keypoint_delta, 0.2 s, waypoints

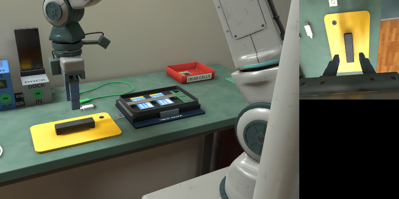R -189 317 696, -1 100 1, 43 1 -90, 48. Base. Camera 409, 1 41 91, 100 -1 0

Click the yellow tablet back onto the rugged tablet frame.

R500524500500499500500499500 B500500500
